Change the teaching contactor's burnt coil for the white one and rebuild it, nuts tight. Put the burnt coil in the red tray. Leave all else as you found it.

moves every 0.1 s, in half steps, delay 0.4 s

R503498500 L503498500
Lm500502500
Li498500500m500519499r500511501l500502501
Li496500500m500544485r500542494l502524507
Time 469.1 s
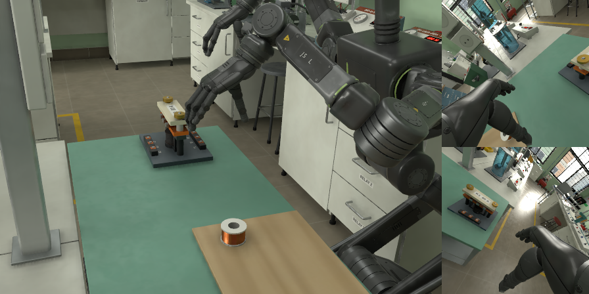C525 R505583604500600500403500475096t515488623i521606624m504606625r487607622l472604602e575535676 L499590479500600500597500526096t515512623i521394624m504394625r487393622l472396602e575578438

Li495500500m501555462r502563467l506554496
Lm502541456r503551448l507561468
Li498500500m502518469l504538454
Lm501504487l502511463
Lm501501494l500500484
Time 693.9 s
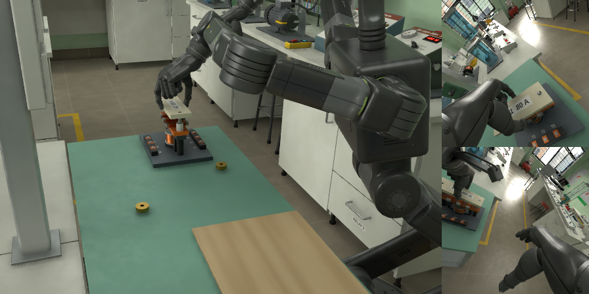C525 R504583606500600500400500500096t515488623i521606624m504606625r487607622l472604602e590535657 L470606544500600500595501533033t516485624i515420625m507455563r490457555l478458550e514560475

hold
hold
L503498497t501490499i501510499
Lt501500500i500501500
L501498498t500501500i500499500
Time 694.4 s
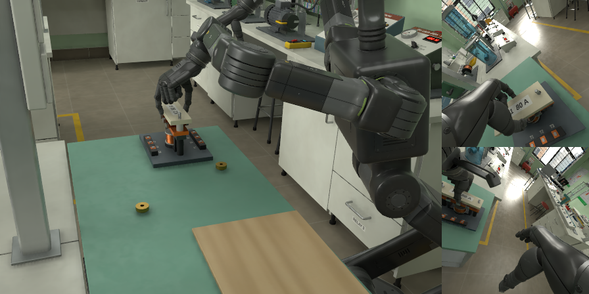C525 R504583606500600500400500500096t515488623i521606624m504606625r487607622l472604602e590535657 L470608544499600500595501533033t515485624i515420625m507455563r490457555l478458550e514561475

L501498498t500501500i500498500
Lt500502500i500498500
L503496497t500502500i500498500
L503484497t500508500i500494500m500501504r500501504l501502503
L501468493t500497500i500503500m500501511r500503511l501503509
L498452475i500509500r500502510
L495446451t500489500i500511500e512474462
L493462423t500497500i500502500e514480438
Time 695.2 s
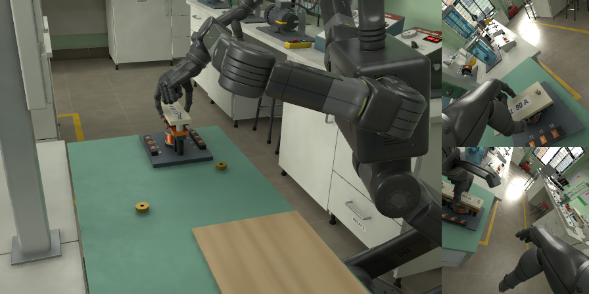C525 R504583606500600500400500500096t515488623i521606624m504606625r487607622l472604602e590535657 L470608544499600500595501533038t515489625i515416626m507455563r490457556l478458551e514561475

L490484401t501490499i501507499m500500499r500500498l500500499e517494417
L490498393t500499500i500502500m499500500r499500500l500500501
L487500393t500498499i500506499r499500500l501500500
L489510397t500501500i500499500m500500501r500500501l500500501
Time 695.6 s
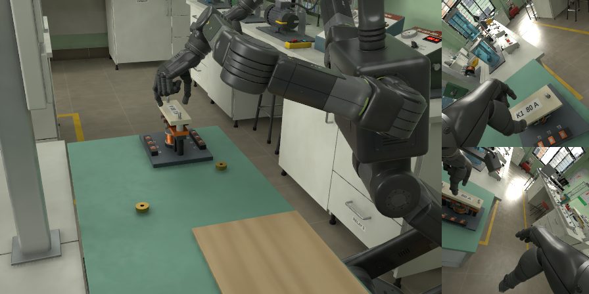C525 R504583606500600500400500500096t515488623i521606624m504606625r487607622l472604602e590535657 L469600539499600500595501533031t515485625i515423626m507456574r490460566l479461559e515557470

L490522399i500499500
L492536400e532524424
L489544406
L491548407
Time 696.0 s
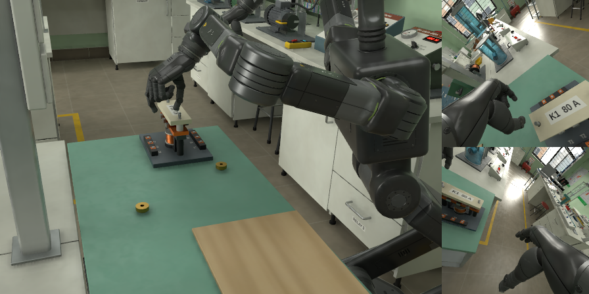C525 R504583606500600500400500500096t515488623i521606624m504606625r487607622l472604602e590535657 L467598518499600500595501533024t515480624i515427625m506456574r490460566l479461560e519558452

L491550410
L491550410500498500500
L491552410e539528449
L491550410
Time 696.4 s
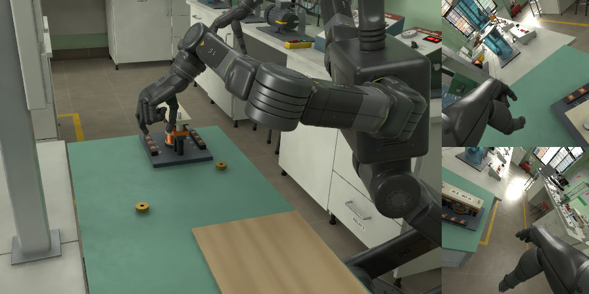C525 R504583606500600500400500500096t515488623i521606624m504606625r487607622l472604602e590535657 L464607495499600500595501533024t515480624i515426625m506456574r490460566l478461560e528565432

L491544418500500500500
L494534437
L496520462
L499508483
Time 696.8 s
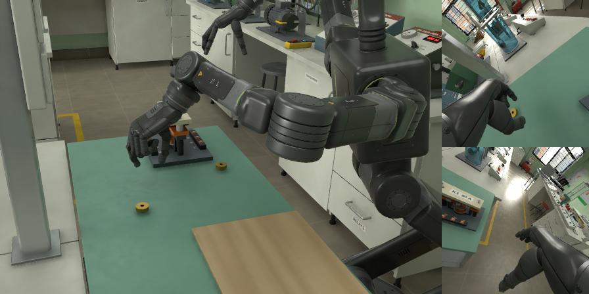C525 R504583606500600500400500500096t515488623i521606624m504606625r487607622l472604602e590535657 L461618476500600500594500533024t515480624i515426625m506456574r490460566l478461560e536572420

hold
hold
hold
hold
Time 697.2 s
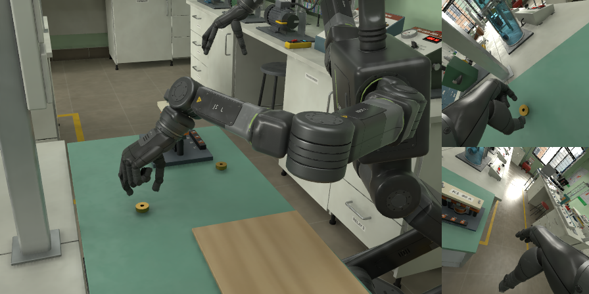C525 R504583606500600500400500500096t515488623i521606624m504606625r487607622l472604602e590535657 L460625464500600500594500533024t515480624i515426625m506456574r490460566l478461560e540575416

L503506500
L503518500
L500532500
L500538500t500498500i500502500
L502532501t500492500i500508500
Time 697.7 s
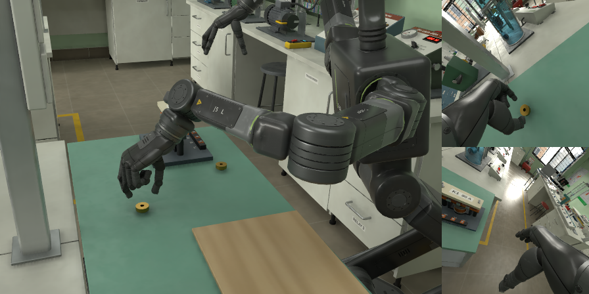C525 R504583606500600500400500500096t515488623i521606624m504606625r487607622l472604602e590535657 L460625464500600500594500533024t515480624i515426625m506456574r490460566l478461560e540575416

L503518500t500489500i500511500e499500502
L503506500t499489500i500511500
Lt500499499i500502499l501500499
Lt501496498i501505498m500500497r500500497l501500497
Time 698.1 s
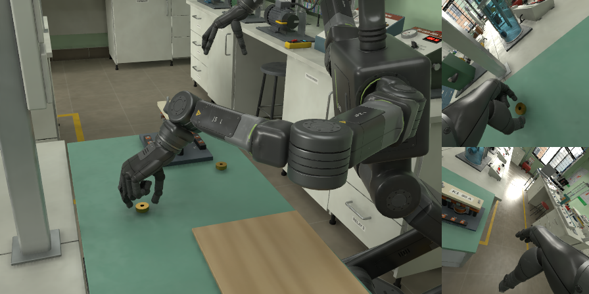C525 R504583606500600500400500500096t515488623i521606624m504606625r487607622l472604602e590535657 L460632464500600500594500533023t515479624i515427625m506456574r490460566l478461560e540578416

hold
L500498500t501492499i501507499m500500497r500500497l501500497
Lm500500497r500500497l501500497
Lm500500497
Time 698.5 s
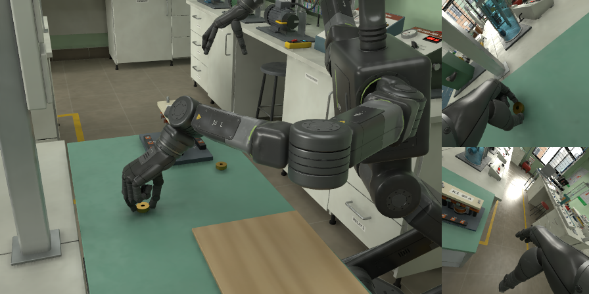C525 R504583606500600500400500500096t515488623i521606624m504606625r487607622l472604602e590535657 L460633464500600500594500533013t515473624i515433625m506456574r490460566l479461559e540578416

Lm500500497r500500497l500500498
Lm500500497r500499497l500499498
L502490501
L503474503m500500497
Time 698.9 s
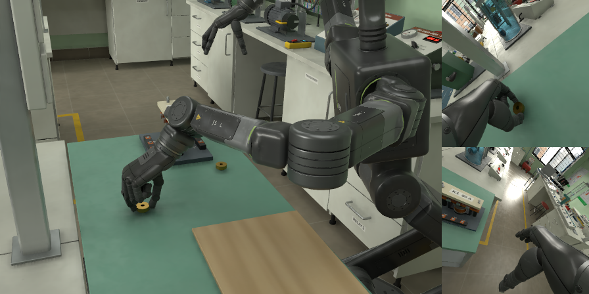C525 R504583606500600500400500500096t515488623i521606624m504606625r487607622l472604602e590535657 L460634464500600500594500533012t515472624i516434625m507456570r490460562l479461555e540578416

L507454522500504500500m500499498r499499499l500499499
L515438553500510500500
L521432577500514500500
L523434589500516500500e471466533
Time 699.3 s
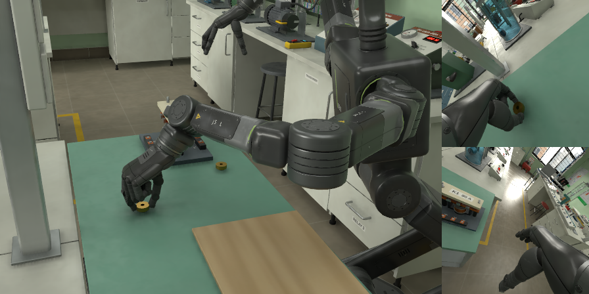C525 R504583606500600500400500500096t515488623i521606624m504606625r487607622l472604602e590535657 L460632465500600500594500533012t515472624i516434626m507456566r490459559l479460553e540578416

L522434593500518500500e469460539
L523434592500518500500
L525434593500516500500
L525434590500516500500
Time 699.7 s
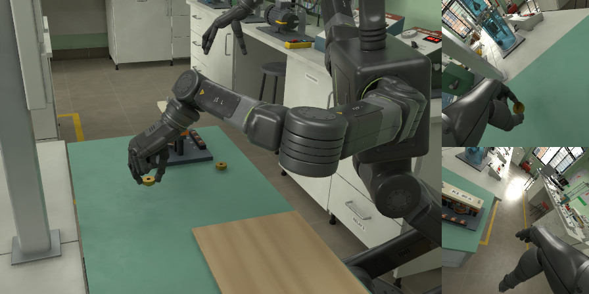C525 R504583606500600500400500500096t515488623i521606624m504606625r487607622l472604602e590535657 L463620476500600500596500526012t515472624i516434626m507455565r490459558l478459552e537574419

L526440595501518498500
L525448599501518498500e470462562
L525466599500518500500
L526480602500518500500
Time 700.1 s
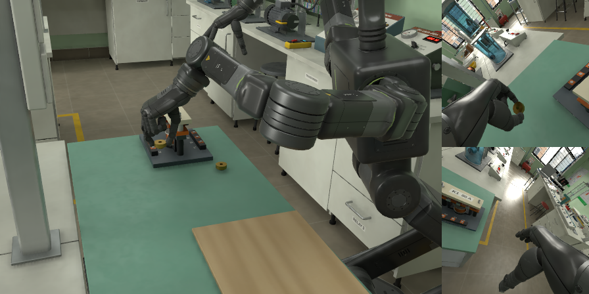C525 R504583606500600500400500500096t515488623i521606624m504606625r487607622l472604602e590535657 L467607496500600500599500514012t515472624i516434626m507455565r490459558l478459552e531566428

L525496588500516500500
L517502560502512501500
L511504530
L505502510
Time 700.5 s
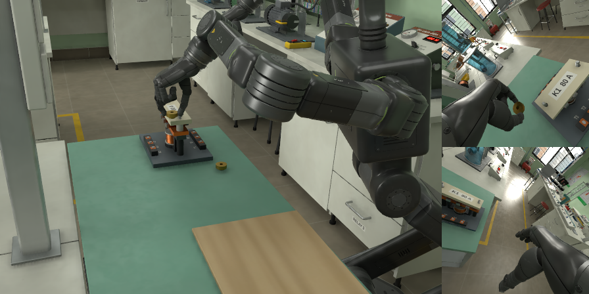C525 R504583606500600500400500500096t515488623i521606624m504606625r487607622l472604602e590535657 L473598517500600500600500501012t515472624i516434626m507455565r490459558l478459552e524559440

L503498500
hold
hold
L501498498500502500500
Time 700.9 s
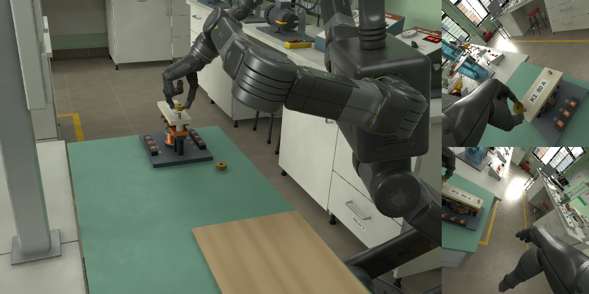C525 R504583606500600500400500500096t515488623i521606624m504606625r487607622l472604602e590535657 L475599528500600500600500494012t515472624i516434626m507455565r490459558l478459552e520559450

hold
hold
hold
hold
hold
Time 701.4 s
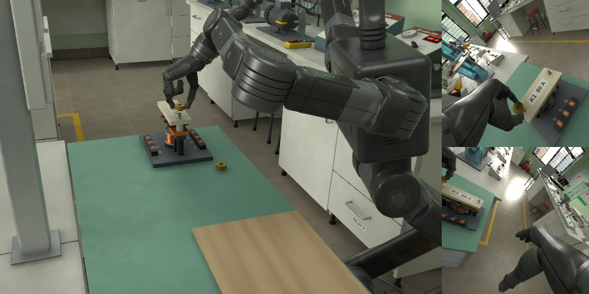C525 R504583606500600500400500500096t515488623i521606624m504606625r487607622l472604602e590535657 L475599529500600500600500493012t515472624i516434626m507455565r490459558l478459552e520559450

L503496497
hold
hold
L503498497
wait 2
L501500498
L500504497
L500506497
L501508496
L503508497
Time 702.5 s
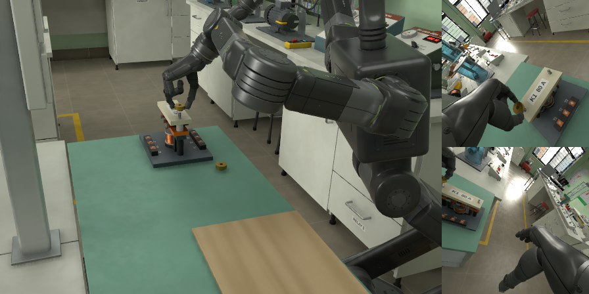C525 R504583606500600500400500500096t515488623i521606624m504606625r487607622l472604602e590535657 L475599528500600500600500493012t515472624i516434626m507455565r490459558l478459552e520559449

L503508497e500500500
L501508498e500500500
L501506498
L503504500
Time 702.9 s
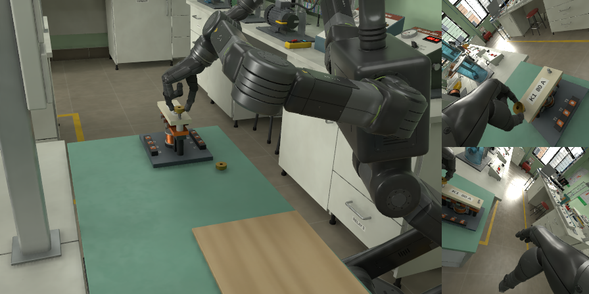C525 R504583606500600500400500500096t515488623i521606624m504606625r487607622l472604602e590535657 L475601528500600500600500493012t515472624i516434626m507455565r490459558l478459552e520560449

hold
hold
hold
hold
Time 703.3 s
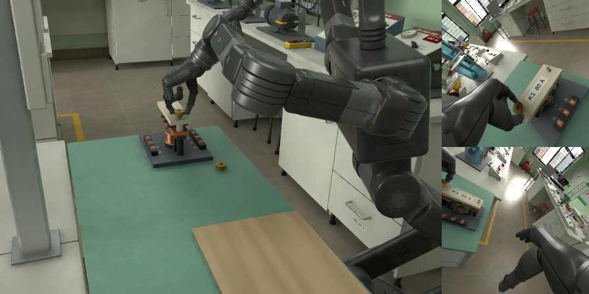C525 R504583606500600500400500500096t515488623i521606624m504606625r487607622l472604602e590535657 L475603528500600500600500493012t515472624i516434626m507455565r490459558l478459552e520560449

hold
L501498498t501497499i500504499
Lt501500500i500501500
Lt500501500i500499500
L503498497t500501500i500498500
Lt500502500i500497500
L504498498t500503500i500497500
L518498507t500507500i500494500m500501504r500500502l500501502
L532496518m500501506r501502503l501502503
L534496519m500501507r500501506l500501505
L529498512i500502499m500500505
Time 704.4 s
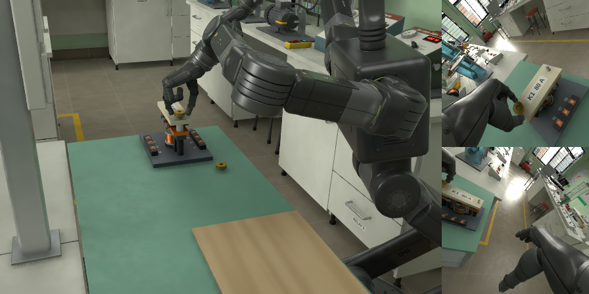C525 R504583606500600500400500500096t515488623i521606624m504606625r487607622l472604602e590535657 L475603528500600500600500493017t515475624i515430626m507455565r490459558l478459552e519560449

L527498502i500505499l500500503
L527498494i500507499m500500502r500500502
L523498483i500508499r500500502l501500501
L519498475i499508499l501500501
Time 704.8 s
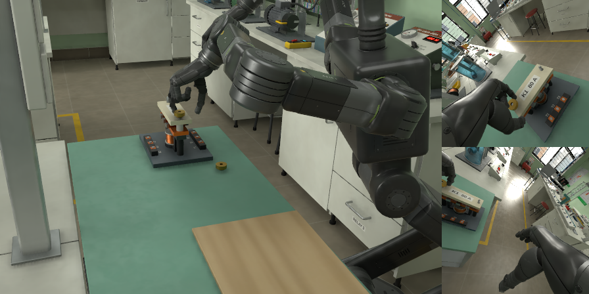C525 R504583606500600500400500500096t515488623i521606624m504606625r487607622l472604602e590535657 L480603531500600500600500493027t515480624i515421626m507457571r490460563l478461556e519560451

L510498467i498506499e513492476
L500498466l500500501e513494476
L492498469
L486500477i499497501
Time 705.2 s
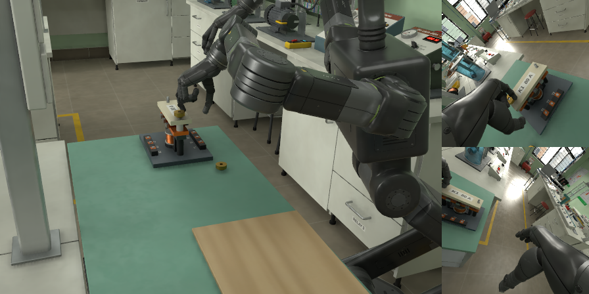C525 R504583607500600500400500500096t515488623i521606624m504606625r487607622l472604602e590535657 L485603531500600500600500492025t515481624i517425625m507457574r490460565l479461559e519559450

L479500484i499495501
L475500492i499492501
L475500502i499490502
L478500513i499488502
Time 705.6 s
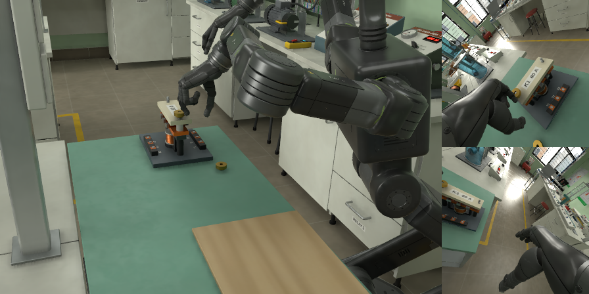C525 R504583606500600500400500500096t515488623i521606624m504606625r487607622l472604602e590535657 L485603525500600500600500493021t515481624i515432624m507457574r490460566l479461559e522559445

L483500522i499489502
L491498529i500493500
L503498530i501498500
L512496523i501501500
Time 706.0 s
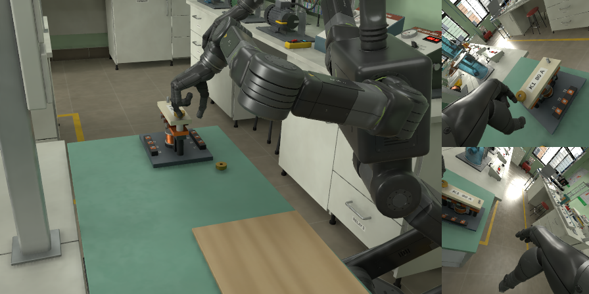C525 R504583606500600500400500500096t515488623i521606624m504606625r487607622l472604602e589535657 L480603524500600500600500494023t515481624i514430625m507457574r490460566l478461560e522560444

L518496516i501504500
L521498510i501506499
L526498504i501507499
L528498495i501510499
